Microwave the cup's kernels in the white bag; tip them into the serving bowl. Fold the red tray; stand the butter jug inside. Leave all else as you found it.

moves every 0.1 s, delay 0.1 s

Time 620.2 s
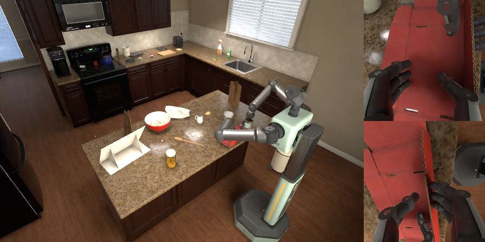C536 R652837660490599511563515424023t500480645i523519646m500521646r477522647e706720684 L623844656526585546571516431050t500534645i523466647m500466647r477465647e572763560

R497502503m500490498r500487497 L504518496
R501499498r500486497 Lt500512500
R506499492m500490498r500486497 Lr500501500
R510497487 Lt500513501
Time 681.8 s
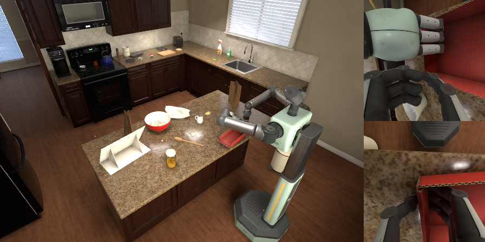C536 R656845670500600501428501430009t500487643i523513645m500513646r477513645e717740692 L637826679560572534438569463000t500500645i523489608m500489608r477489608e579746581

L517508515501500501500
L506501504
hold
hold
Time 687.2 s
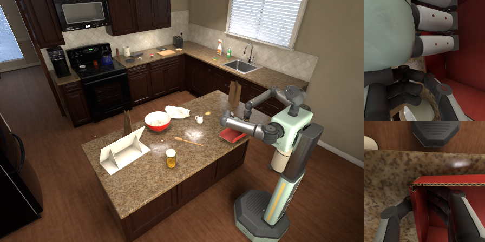C536 R656844670500600501428500430009t500484645i523510645m500510645r477510645e717740693 L643834686562570536438571467000t500490640i523489608m500489608r477489608e586754590

L496518492
Rt500510496i500498500 L496517492
L496518492t500544513
Rt500508497m500501500r500498499 L497519493
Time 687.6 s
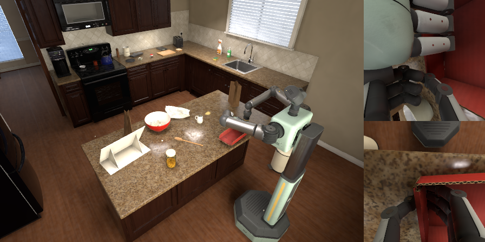C536 R656845670500600501428500430008t500485645i523511645m500511646r477511646e717740692 L642833685562570535438571466000t500492641i523489608m500489608r477489608e585752589

L498520494
L497521494
hold
Ri500496499m500498500r500497499
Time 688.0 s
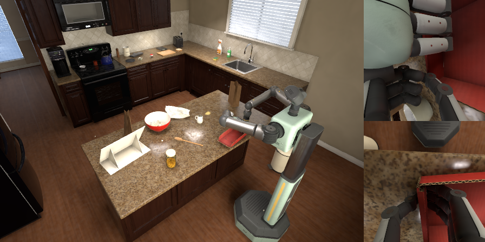C536 R656845670500600501428500430008t500486644i523511645m500512646r477511646e717740692 L641833684562570535438571467000t500494643i523489608m500489608r477489608e585752589

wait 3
Rt500513494i500493497m500496498r500493497 Lt500541511
Rt500522489i500488495m500491496r500489495
Rt500525487i500486494m500489496r500487495
hold
hold
Rt500519491i500490496m500493498r500491496
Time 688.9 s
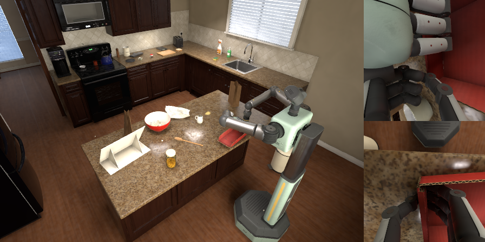C536 R656845670500600501428501430005t500487644i523510645m500510646r477510645e717740692 L641833684562570535438571467000t500493643i523489608m500489608r477489608e585752589

Rt500513494i500493497m500497499r500494497
Rt500510496i500495498m500499500r500496498 L498523494
Rt500508497i500496498m500500501r500497499 L497525494
Rt500506498i500496499m500501500
Rt500505498m500501500r500498499 L498525494
Rt500504498i500496499
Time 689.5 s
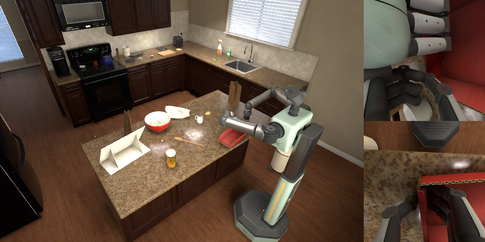C536 R656845670500600501428501430007t500486645i523511645m500511647r477511646e717740692 L641833684562570536438571467000t500492642i523489608m500489608r477489608e585752589

hold
Rt500504499i500497499r500499500
Rt500504499i500498499
Rt500503499 L498524494
Rm500498499 L498525494
L498527494
Ri500499500 L498527494
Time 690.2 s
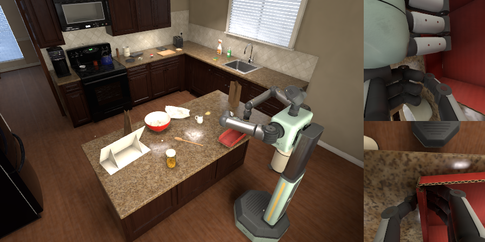C536 R656845670500600501428501430008t500485645i523510645m500511646r477511646e717740692 L641834684562570536438571467000t500490641i523489608m500489608r477489608e585752589

Rm500499500 L498528494
hold
Ri500498499 L499527494
hold
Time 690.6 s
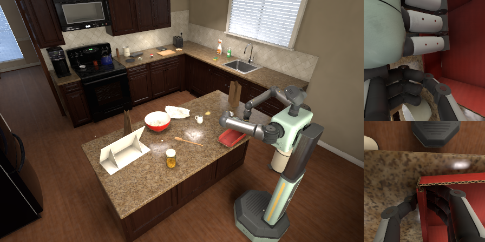C536 R656845669500600501428501430008t500485645i523511646m500511646r477511646e717740692 L641834684562570536438572467000t500488639i523489608m500489608r477489608e585753589

R500501500
Lt500548515
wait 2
R500500500t500502500i500499500r500499500 L500522495
R499499499t500499500i500499500m500499500r500500501 L500518495t500549515
Ri500501500m500501500r500501500 L500517495
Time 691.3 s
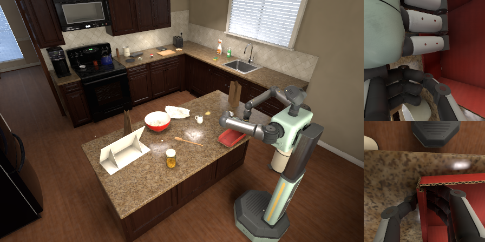C536 R656845669500600501428501430008t500485645i523511646m500511646r477511646e717740692 L640834684562570536438572467000t500488639i523489608m500489608r477489608e585753588

hold
Rt500499500i500502500m500502500r500502500
Ri500502500m500502500r500502500
Rt500496500i500504500m500505500r500505500
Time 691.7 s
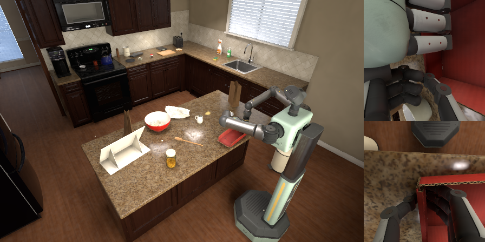C536 R656844669500600501428501430011t500483645i523512646m500512646r477512646e717740692 L641834684562570536438571467000t500491642i523489608m500489608r477489608e585752588

Rt500495499 Lt500544512
Rt500497499i500503500m500504500
Ri500503500m500503500r500503500
R500501502i500502501 Lt500543512
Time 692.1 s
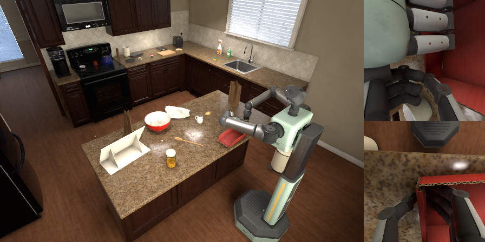C536 R656844669500600501428500430019t500479645i523515646m500516646r477516646e716740692 L641834684562570536438571467000t500491642i523489608m500489608r477489608e585752588

Rt500501500i500502501r500502501
hold
R500501501 Lt500542512
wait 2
R501487500
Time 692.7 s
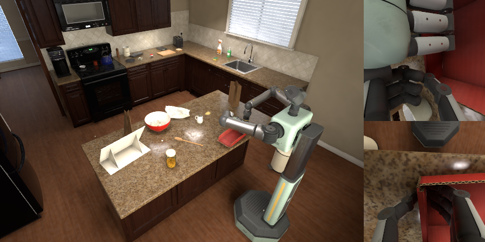C536 R656844669500600501428500430020t500480644i523518647m500518646r477519647e717740692 L641834684562570536438571467000t500491642i523489608m500489608r477489608e585752588

R502473499 Lt500541512
R504467496499500500500
R509470493e508474499
R520479482e509473498
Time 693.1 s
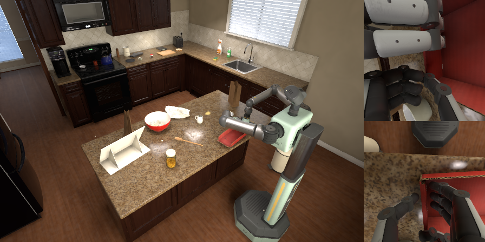C536 R657835668500600500428500430020t500480644i523518647m500518646r477519647e719735693 L641834684562570536438571467000t500491642i523489608m500489608r477489608e585752588

R529491470e510486500 Lt500540512
R529502470
R523509476
R513518487
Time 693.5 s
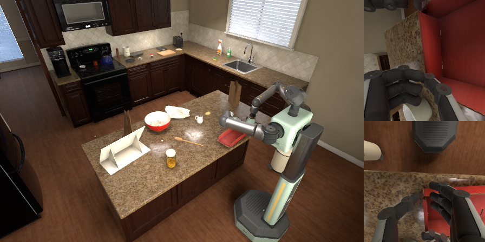C536 R667830658500600500428500430020t500480644i523518647m500518646r477519647e724728693 L641834684562570536438571467000t500491642i523489608m500489608r477489608e585753588

R503521497
R496515504 Lt500539512
R492506508
R492501508
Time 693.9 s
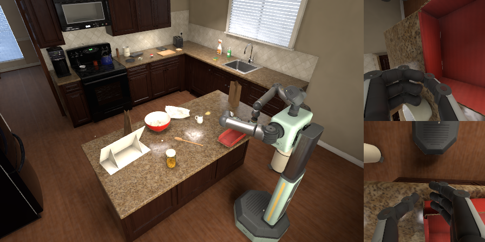C536 R670837655500600500428500430020t500480644i523518647m500518646r477519647e723733694 L641834684562570536438571467000t500491641i523489608m500489608r477489608e585753588

R493500507
R493500507 Lt500539512
R494501506
hold
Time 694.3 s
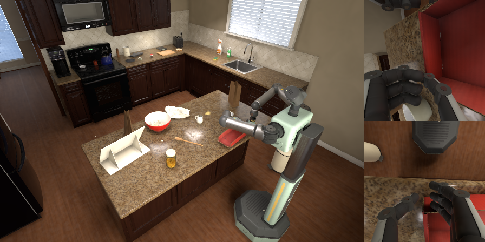C536 R668837657500600499429500430020t500480644i523518647m500518646r477518647e722733693 L641834684562570536438571466000t500491641i523489608m500489608r477489608e585753588

hold
L500522495
Rr500501500 L500523495
L500524494
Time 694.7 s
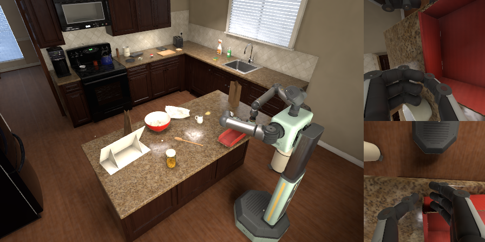C536 R667837657500600499429500429020t500480644i523518647m500518646r477518647e722733693 L641834684561570536438571466000t500490641i523489608m500489608r477489608e585753589

L500524494
L501524494497500501500
hold
Lt500541514
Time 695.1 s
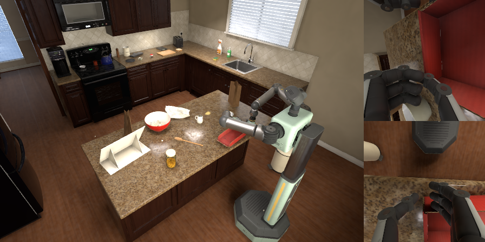C536 R667837658500600499429500429020t500480644i523518647m500518646r477520647e722733693 L640834684561570536438571467000t500489639i523489608m500489608r477489608e585753589

Rr500499499
R499500503 L501523494t500542514
R502499500r500498499 L501521494
R505496496r500498500 L501518493t500543514
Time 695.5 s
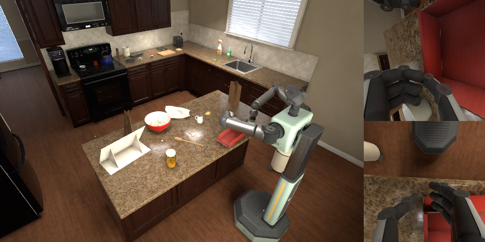C536 R667837658500600500429500430020t500480644i523518647m500518646r477520646e722733693 L640834684561570536438571467000t500489639i523489608m500489608r477489608e585753589

R505484496e503487499
R500474501r500498500 Lt500543514
R488479513r500498500 Lt500543514
R478491524r500499500 Lt500543514
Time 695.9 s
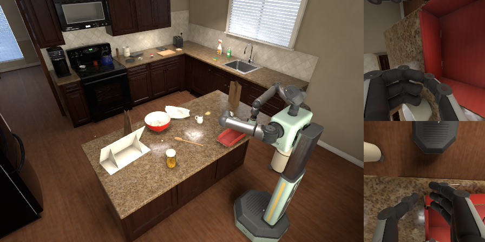C536 R668831657500600500428500430020t500480644i523518647m500518646r477518646e724729693 L640834684561570536438571467000t500490640i523489608m500489608r477489608e585753589

R472497529r500501500 Lt500543513
R474503527 Lt500543513
R483515517e487508497
R493526507e489513498
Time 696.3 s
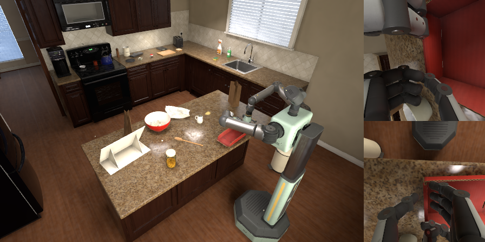C536 R658829668500600500428500430020t500480644i523518647m500518646r477518646e720728692 L640834684562570536438571467000t500492642i523489608m500489608r477489608e585752588

R499529502
R500527501
R500520501
R500514500
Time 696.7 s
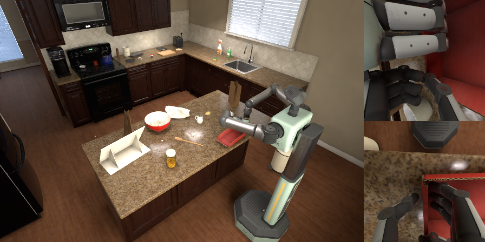C536 R656839670500600500428500430020t500480644i523518647m500518646r477519646e717735692 L640833684561570536438571467000t500492642i523489608m500489608r477489608e584753588

R500508500 Lt500541511
R500502500
hold
Lt500540512
L501520493
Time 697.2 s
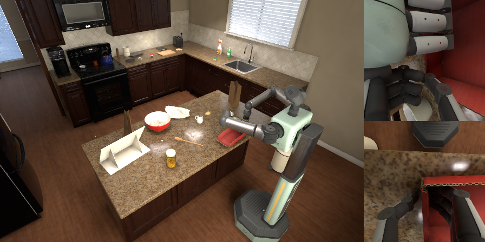C536 R656844670500600500428500430020t500480644i523518647m500518646r477519646e716737692 L640834684561570536438571467000t500492642i523489608m500489608r477489608e584753588

L501517493
L501512493
L501508494
L502505495
L502504496t500533509
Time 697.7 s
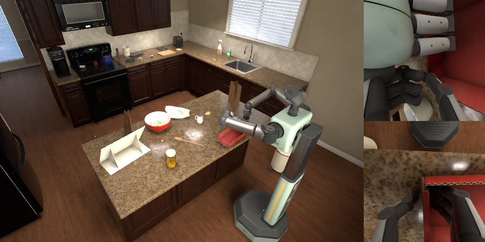C536 R656845670500600500428500430020t500480644i523518647m500518646r477519646e716737692 L641832684561571535438571466000t500497645i523489608m500489608r477489608e584752588

L501505496t500532507
L499507495
Lt500526505
Lt500523504
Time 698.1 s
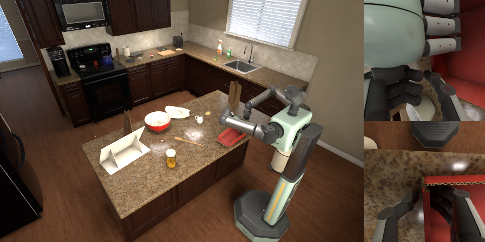C536 R656845670500600500428500430020t500480644i523518647m500518646r477519646e716737692 L642830685561571535438571466000t500507649i523489608m500489608r477489608e584751589

Lt500521504
L498509494t500520504
L499506496t500519504
L501502498t500518504
L501498498t500516504e502495503
